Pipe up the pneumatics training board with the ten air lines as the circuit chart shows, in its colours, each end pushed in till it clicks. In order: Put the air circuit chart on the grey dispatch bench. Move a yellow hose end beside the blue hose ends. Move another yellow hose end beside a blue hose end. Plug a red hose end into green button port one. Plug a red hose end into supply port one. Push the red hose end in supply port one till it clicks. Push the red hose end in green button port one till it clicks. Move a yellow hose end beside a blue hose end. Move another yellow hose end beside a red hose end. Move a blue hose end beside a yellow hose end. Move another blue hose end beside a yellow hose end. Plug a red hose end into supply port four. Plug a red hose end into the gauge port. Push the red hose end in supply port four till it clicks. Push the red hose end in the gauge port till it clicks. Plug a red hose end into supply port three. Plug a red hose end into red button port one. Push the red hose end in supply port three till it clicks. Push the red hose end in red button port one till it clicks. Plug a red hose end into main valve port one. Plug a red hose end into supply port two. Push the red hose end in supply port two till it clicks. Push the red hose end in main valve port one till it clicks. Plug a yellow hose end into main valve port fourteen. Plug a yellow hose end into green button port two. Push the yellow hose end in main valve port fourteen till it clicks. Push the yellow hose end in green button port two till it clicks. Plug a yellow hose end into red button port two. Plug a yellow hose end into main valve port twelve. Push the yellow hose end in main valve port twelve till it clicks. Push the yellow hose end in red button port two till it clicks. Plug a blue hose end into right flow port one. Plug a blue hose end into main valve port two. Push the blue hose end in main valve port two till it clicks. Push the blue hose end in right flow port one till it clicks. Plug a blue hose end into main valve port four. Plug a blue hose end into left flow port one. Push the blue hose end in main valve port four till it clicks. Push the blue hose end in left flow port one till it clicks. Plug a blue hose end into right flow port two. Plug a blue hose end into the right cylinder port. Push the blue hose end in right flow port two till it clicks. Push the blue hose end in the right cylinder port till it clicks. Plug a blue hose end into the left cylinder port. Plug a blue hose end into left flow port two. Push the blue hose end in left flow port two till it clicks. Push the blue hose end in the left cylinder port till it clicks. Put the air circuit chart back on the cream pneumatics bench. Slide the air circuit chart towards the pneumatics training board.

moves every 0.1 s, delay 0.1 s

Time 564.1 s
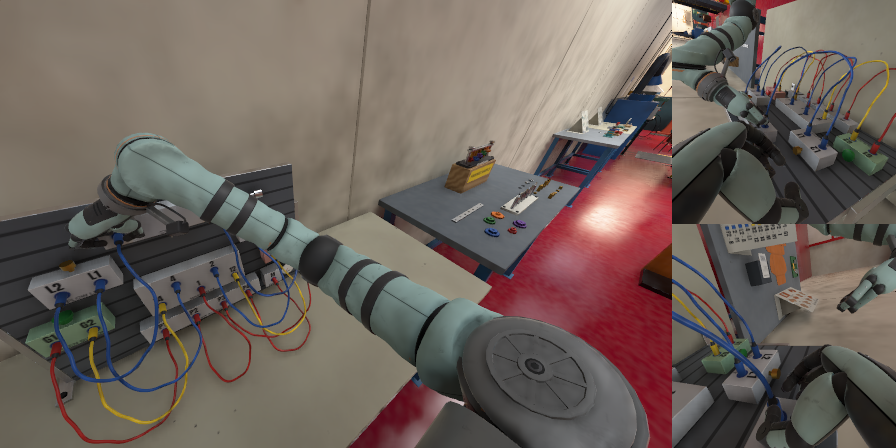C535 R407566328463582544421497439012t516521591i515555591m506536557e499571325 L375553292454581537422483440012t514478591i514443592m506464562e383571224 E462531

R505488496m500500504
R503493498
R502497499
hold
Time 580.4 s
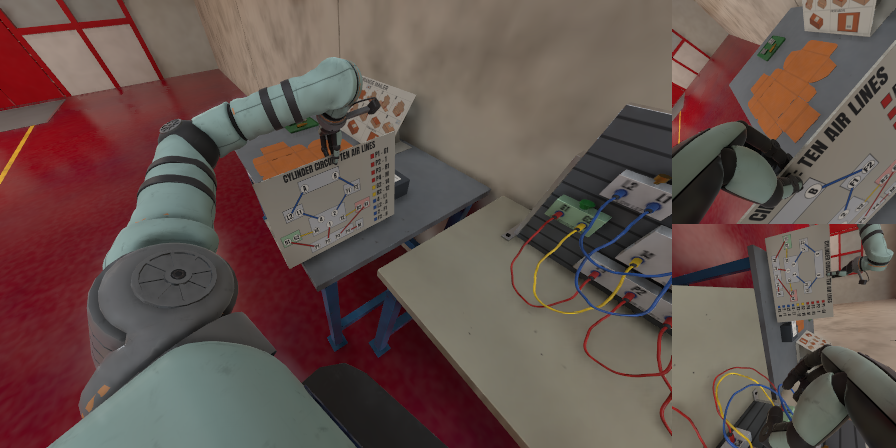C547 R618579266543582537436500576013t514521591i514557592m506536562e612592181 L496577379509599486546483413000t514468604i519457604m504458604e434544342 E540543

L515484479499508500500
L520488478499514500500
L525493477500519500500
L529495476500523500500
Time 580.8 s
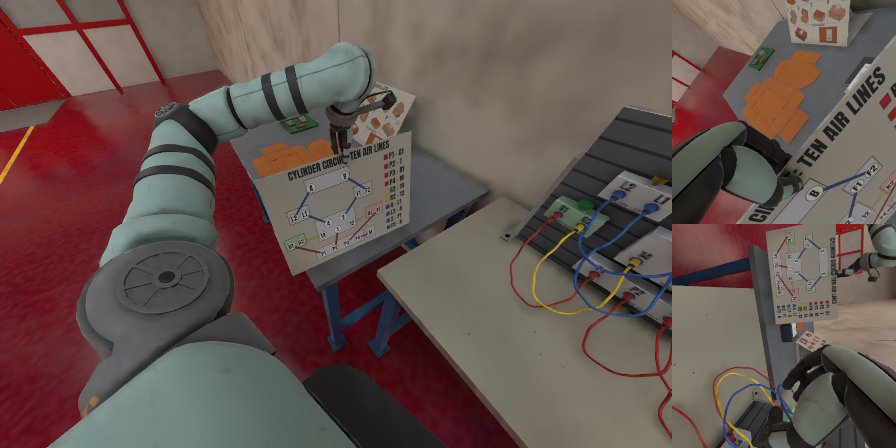C547 R618580266543582537435499576013t514521591i514557592m506536562e611593182 L503573372507599484535483408000t514468604i519457604m504458604e436540343 E540543

L530496475500526500500
L531497474500526500500e519515506
L531496474499526500500e524517506
L530496474499526499500t502483493i498509496m500506497
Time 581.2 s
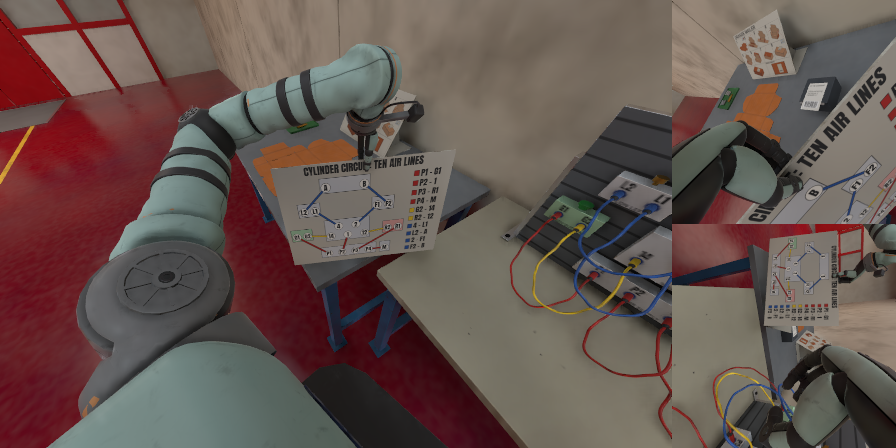C547 R618580266543582537436500576013t514521591i514557592m506536562e611593182 L518572360499599484494483402000t514468604i519457604m504458604e446546346 E540543

L529497476500525499500
L526497478500523500500
L521497481500519500500
L514497487500513499500e517513500
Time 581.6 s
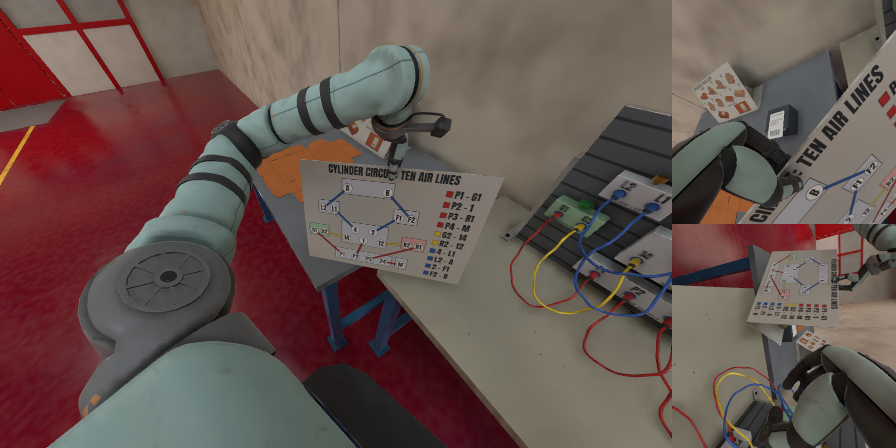C547 R618580266543582537436499576013t514521591i514557592m506536562e611593182 L530571350492599485459483410000t514468604i518457604m504458604e456551347 E540543

L507498492500507499500
L502498496
hold
L499497500499500500500
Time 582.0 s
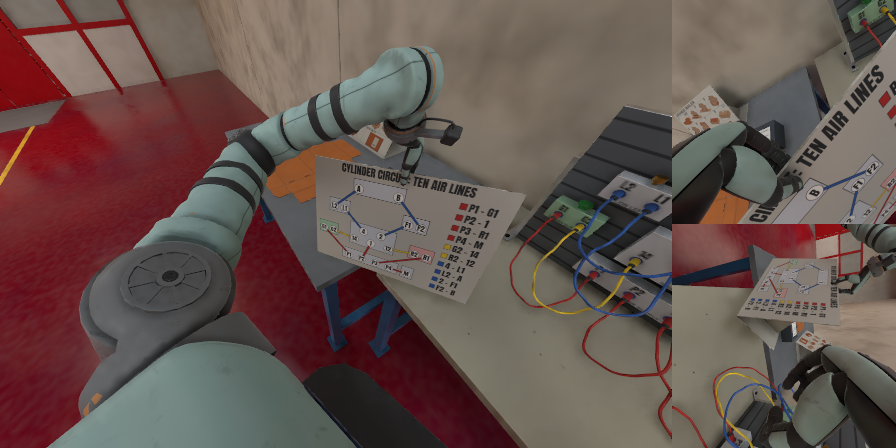C547 R618580266543582537436499576013t514521591i514557592m506536562e611593182 L533571347492599486451484415000t514468604i518457604m504458605e458553347 E540543

hold
L499498499
hold
hold
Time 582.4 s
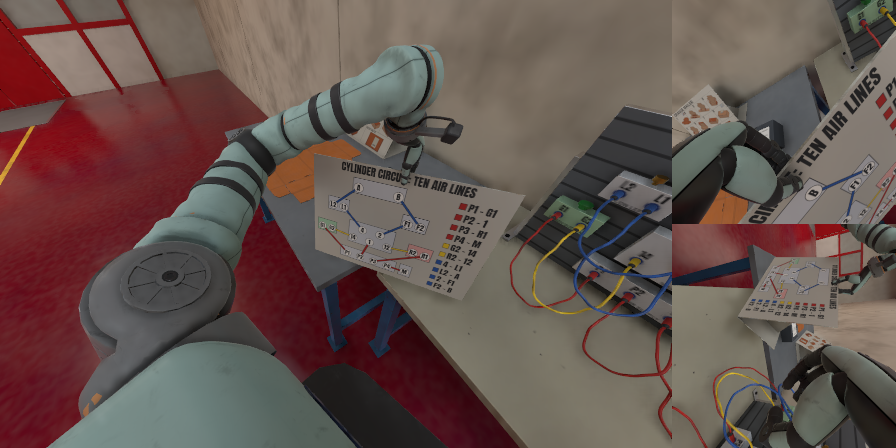C547 R618580266543582537435499576013t514521591i514557592m506536562e611593182 L533571347492598485451483415000t514468604i518457604m504458604e458554347 E540543

L498498499
hold
hold
hold
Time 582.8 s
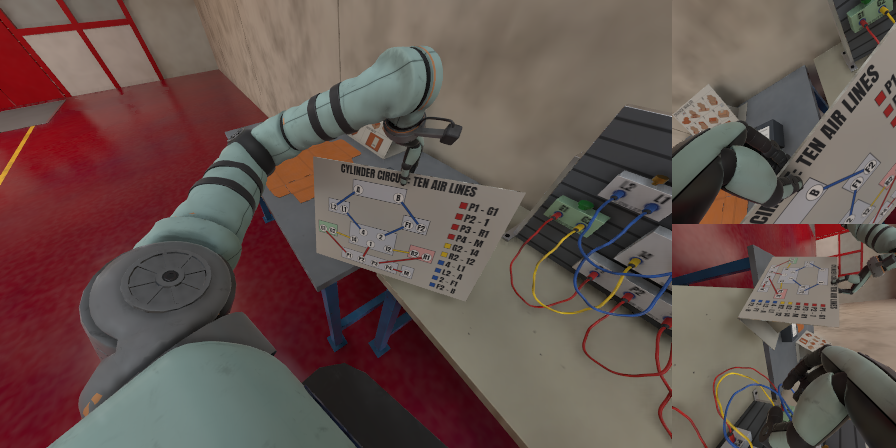C547 R618580266543582537435499576013t514521591i514557592m506536562e611593182 L533571347492598485451483415000t514468604i518457604m504458604e458554347 E540543

E491500
E468503
L499498499 E439506
E419508
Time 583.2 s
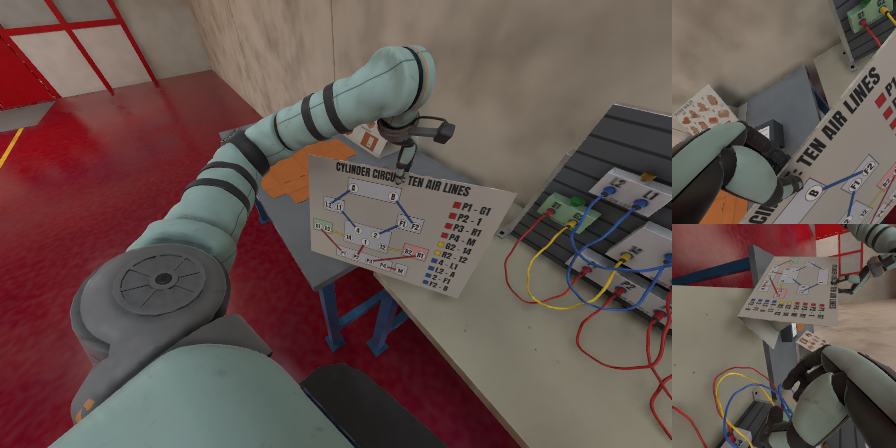C548 R615580275541582540430499571013t514521591i514557592m506536562e614592190 L524571349493598484457483411000t514468604i518457604m504458604e449553344 E536544

E420508
E443506
hold
hold
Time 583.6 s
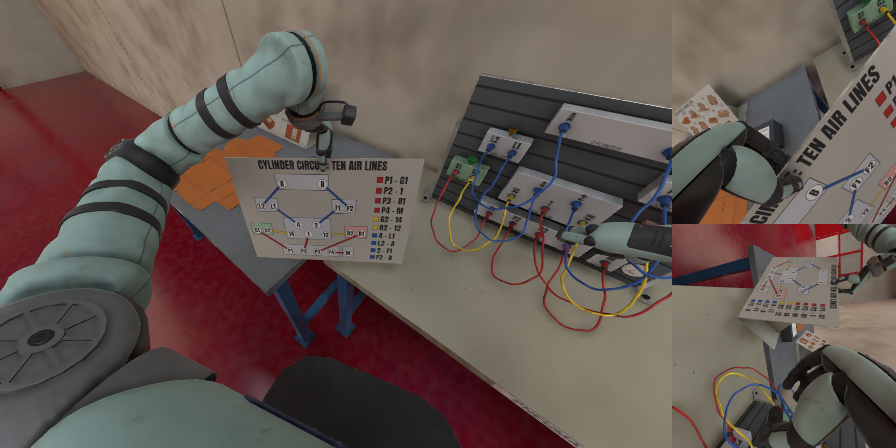C550 R596579308526582551412499547013t514521591i514557592m506536562e621592227 L487570351498598483486483402000t514468604i518457604m504458604e417553323 E518546

hold
Lt501483493i499509496
hold
hold
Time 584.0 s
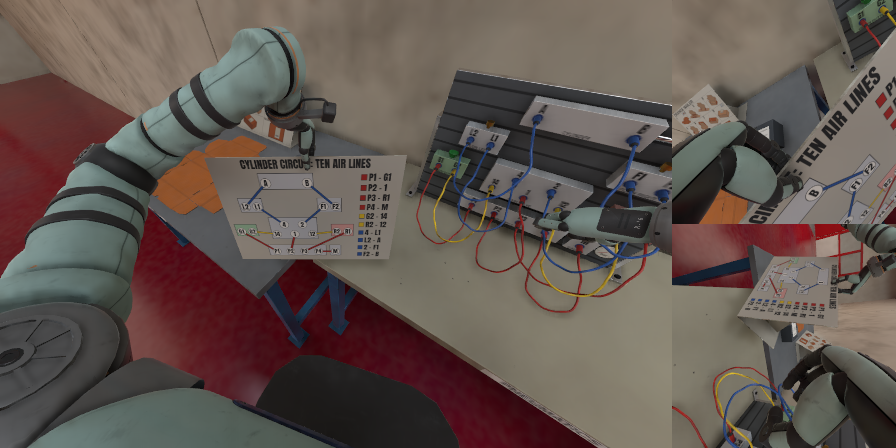C550 R594579310525582551411499545013t514521591i514557592m506536562e621592230 L484570351498598483488483402000t514468604i518457604m504458604e415553321 E517546

hold
B500500496
B500500486
B500500475
